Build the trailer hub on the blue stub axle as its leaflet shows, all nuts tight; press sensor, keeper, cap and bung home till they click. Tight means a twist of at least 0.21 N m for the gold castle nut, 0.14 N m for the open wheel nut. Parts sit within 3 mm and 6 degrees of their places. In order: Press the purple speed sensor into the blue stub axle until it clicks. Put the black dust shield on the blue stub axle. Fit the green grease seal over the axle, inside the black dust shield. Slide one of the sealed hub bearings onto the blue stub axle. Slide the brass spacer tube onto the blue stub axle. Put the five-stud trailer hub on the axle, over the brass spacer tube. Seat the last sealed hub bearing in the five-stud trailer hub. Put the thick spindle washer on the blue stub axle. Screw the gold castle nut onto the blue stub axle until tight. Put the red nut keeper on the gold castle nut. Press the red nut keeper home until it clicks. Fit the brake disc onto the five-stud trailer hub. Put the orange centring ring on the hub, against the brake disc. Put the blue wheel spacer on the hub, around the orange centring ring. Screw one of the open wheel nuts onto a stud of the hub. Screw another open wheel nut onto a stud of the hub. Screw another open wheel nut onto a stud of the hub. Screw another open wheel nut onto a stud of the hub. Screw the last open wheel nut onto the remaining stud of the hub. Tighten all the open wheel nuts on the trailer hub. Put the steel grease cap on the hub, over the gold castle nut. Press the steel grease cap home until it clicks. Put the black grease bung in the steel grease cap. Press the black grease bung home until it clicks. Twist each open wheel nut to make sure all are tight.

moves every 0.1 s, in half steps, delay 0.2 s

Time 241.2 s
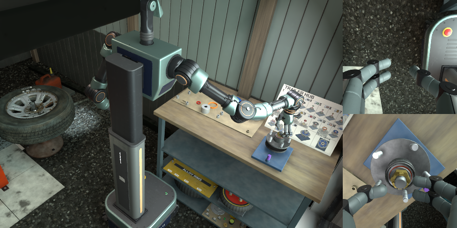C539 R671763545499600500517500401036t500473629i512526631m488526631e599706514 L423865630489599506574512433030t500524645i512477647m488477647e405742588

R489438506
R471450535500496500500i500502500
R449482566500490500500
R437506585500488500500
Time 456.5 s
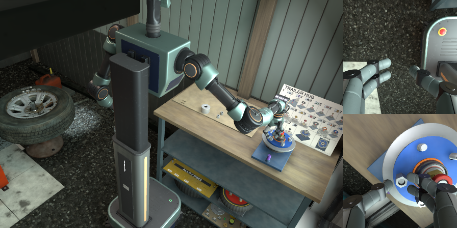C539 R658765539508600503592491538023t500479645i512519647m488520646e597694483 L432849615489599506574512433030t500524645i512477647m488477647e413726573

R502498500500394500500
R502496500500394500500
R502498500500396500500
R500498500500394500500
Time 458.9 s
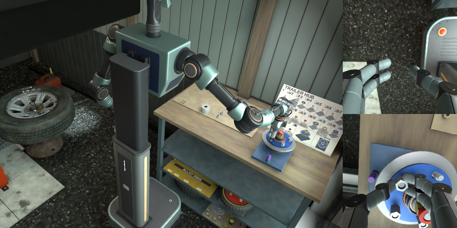C539 R659768539504600508547491588010t500486645i512513646m488514646e597695484 L432849615489599506574512433030t500524645i512477647m488477647e413726573

R496496501500612500500
R496496501498614500500
R496496501498614500500
R498496500500616500500
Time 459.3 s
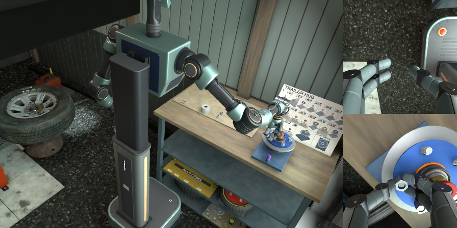C539 R658768540508600502596491527010t500486645i512513646m488514646e596697485 L432849615489599506574512433030t500524645i512477647m488477647e413726573

R498496500500618500500
R498496500498618500500
R498496500498620500500
R498496500500618500500
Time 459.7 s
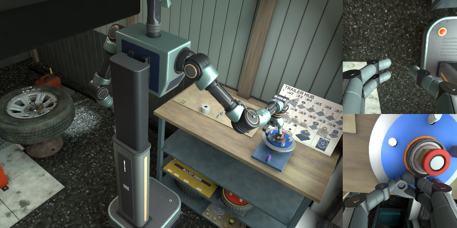C539 R659768541507600496585492447010t500486645i512512646m488514646e596701490 L432849615489599506574512433030t500524645i512477647m488477647e413726573

R498496500500616500500
R500496498500618500500
R500496498498620500500
R498496498498604500500
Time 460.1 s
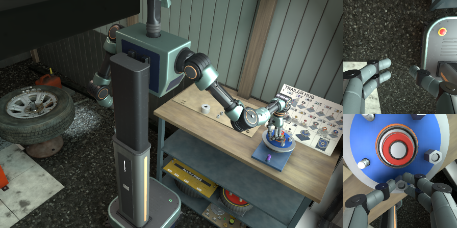C539 R659768541501600492516492402010t500486645i512512646m488514646e597704496 L432849615489599506574512433030t500524645i512477647m488477647e413726573

R498496500500562500500
hold
hold
R496496501
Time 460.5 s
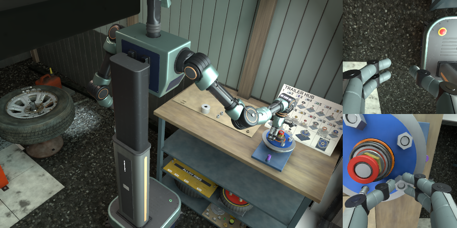C539 R660768540495600493449491414010t500486645i512512646m488513646e598704499 L432849615489599506574512433030t500524645i512477647m488477647e413726573

hold
Rt500506498i500495499m500495499
R494496501t500501500i500499500m500499500
R492492502500494500500t500499500i500501500m500501500
R492486502500474500500t500498500i500502500m500502500
R492484502500448500500t500497499i500503499m500504499
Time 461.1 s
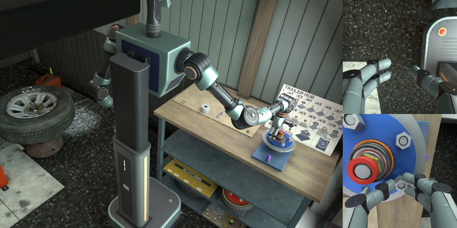C539 R660768540495600493449491415011t500485645i512513647m488514647e598704499 L432849615489599506574512433030t500524645i512477647m488477647e413726573

R494486501500420500500t500497499i500503499
R494492501500400500500t500498500
R496496499500392500500i500503500m500502500
R495498497500390500500t500499501m500501501
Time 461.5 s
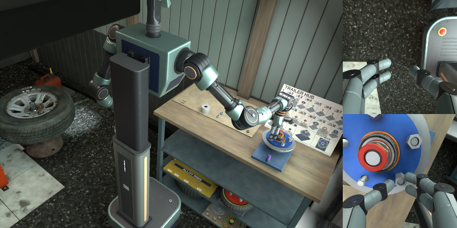C539 R659766541498600492482491402017t500482645i512516646m488517646e598703497 L432849615489599506574512433030t500524645i512477647m488477647e413726573

R495498497500388500500m500501501
R495498497502390500500t500499500
R495496497502390500500t500499500i500501500
R495496497500388500500
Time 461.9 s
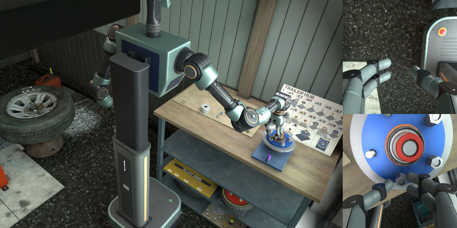C539 R659766541504600492556491418021t500480645i512519646m488519646e597702493 L432849615489599506574512433030t500524645i512477647m488477647e413726573

R495498497500390500500
R497498497500392500500
R499498496500390500500
R499498496500390500500
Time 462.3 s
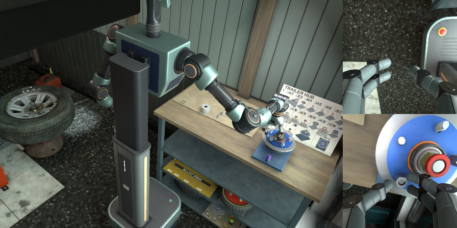C539 R658766540508600498598491483022t500480645i512519646m488519647e596698487 L432849615489599506574512433030t500524645i512477647m488477647e413726573

R501498496500390500500
R501498496500392500500
R502498498500392500500m500501500
R500498500500392500500
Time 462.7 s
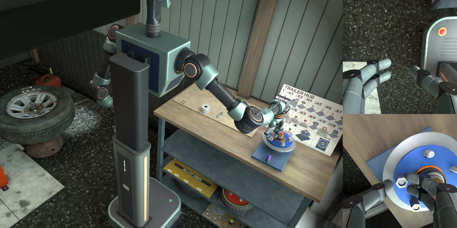C539 R658766539508600504581491558022t500480645i512519646m488518647e597694483 L432849615489599506574512433030t500524645i512477647m488477647e413726573

R502496500500394500500
R502496500500396500500
R500498500500392500500
R500498502500398500500
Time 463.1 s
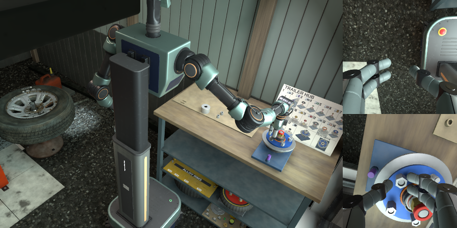C539 R659766539502600508518491598022t500480645i512519646m488519647e598693484 L432849615489599506574512433030t500524645i512477647m488477647e413726573

R500498502500434500500
R498498500
hold
hold
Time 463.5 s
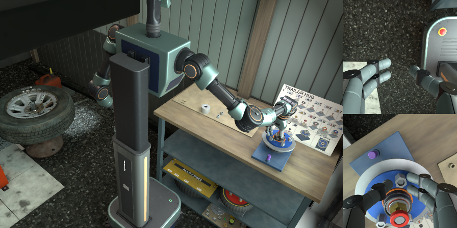C539 R660766539496600508453491588023t500480645i512519646m488519647e599696488 L432849615489599506574512433030t500524645i512477647m488477647e413726573

R498506498500490500500t500504500i500497500m500496500
R498512498500484500500t500505500i500496500m500495500
R498510500500488500500t500505500m500495500
Rt500505500i500496500m500501500
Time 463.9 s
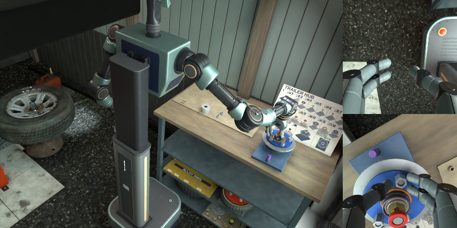C539 R659766539496600508450491586021t500480645i512519646m488519647e598697488 L432849615489599506574512433030t500524645i512477647m488477647e413726573

R498500498500506500500t500505500i500496500m500501500
R498498498500518500500t500499500i500496501
R496498499500552500500i500495500
R494498499500584498500i500494500
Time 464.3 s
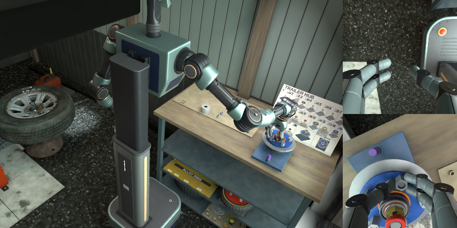C539 R660768539495600508447491584013t500486646i512515646m488517647e598698489 L432849615489599506574512433030t500524645i512477647m488477647e413726573

R494498499500604498500i500493500
R496498499500606500500t500501500
R500500500500604500500i500496499m500499500
R502500500500608500500t500505498i500496497m500495498
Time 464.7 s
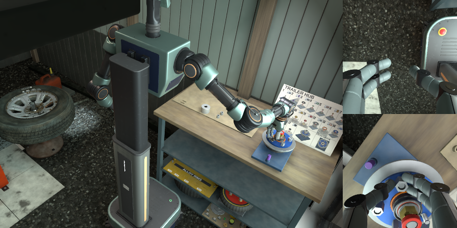C539 R659768539500600509496491600014t500483646i512511648m488518647e597696485 L431849615490599506574512433030t500524645i512477647m488477647e413726573

R502500500500610500500t500508496i500494496m500492497
R500498498500610500500t500510495i500493496m500490496
R498498498498610498500t500509496i500493497
R499498496498614500500m500491497
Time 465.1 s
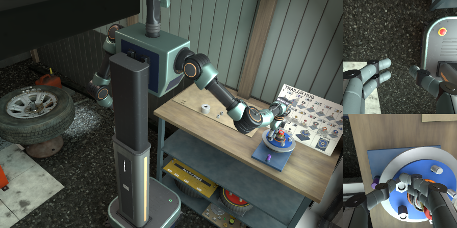C539 R658768540506600507566491574009t500486645i512507646m488517647e597695484 L431849615490599506574512433030t500524645i512477647m488477647e413726573

R502498498500618502500t500507498
R500498498500620500500m500489496
R497498497498618500500
R497498497498620500500
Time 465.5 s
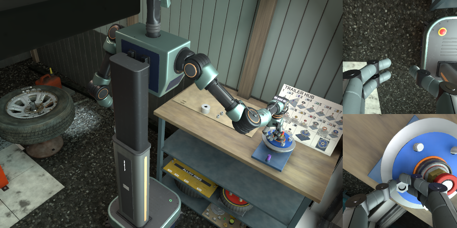C539 R658768541509600500600491503008t500487644i512507646m488518647e596698486 L432849615489599506574512433030t500524645i512477647m488477647e413726573

R497498497498618502500
R495498497500618500500
R495498497500618500500
R495498497498618500500
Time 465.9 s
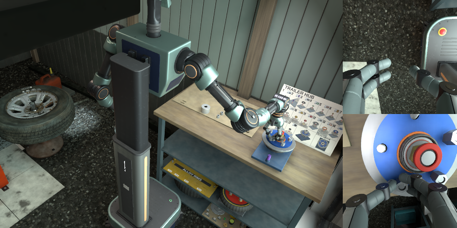C539 R659768541506600494569492428008t500487645i512507646m488518647e596703492 L432849615489599506574512433030t500524645i512477647m488477647e413726573

R493498497498616502500
R494498499500616502500
R492498500500602502500
R492498500500558500500
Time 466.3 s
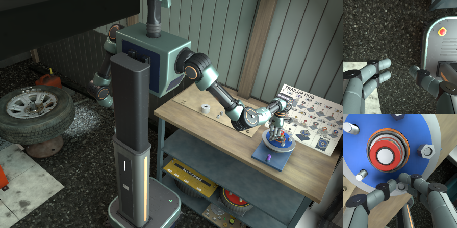C539 R660768540499600491493491401008t500487645i512506646m488517647e597704497 L432849615489599506574512433030t500524645i512477647m488477647e413726573

hold
Rt500509496i500495498 L498500500
hold
Rt500505498i500497499m500494498
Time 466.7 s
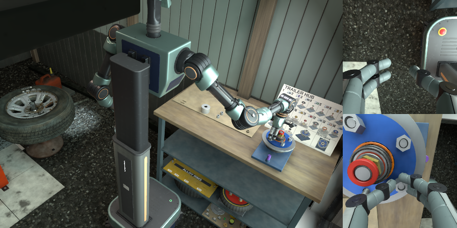C539 R660768540496600493448492415008t500486645i512506646m488517646e598704498 L432849615489599506574512433030t500524645i512477647m488477647e413726573

R490496502500500502500t500501500i500499500m500499500
R488494503500492502500t500499500i500501500m500501500
R488488503500470502500t500498500i500503500m500503500
R488484503500444500500t500497500i500504500m500504500
R491486504500412500500t500496500i500507500m500505500
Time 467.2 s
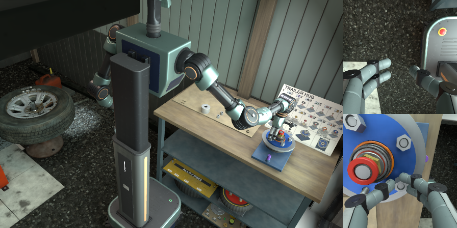C539 R660768540496600493452491413011t500484645i512508646m488518647e598704498 L432849615489599506574512433030t500524645i512477647m488477647e413726573

R494492501500394500500t500496500i500510499m500501500
R496496501500384500500i500510499m500498500
R496496499500384500500t500499500i500506500m500498500
R495498497500386500500i500501501
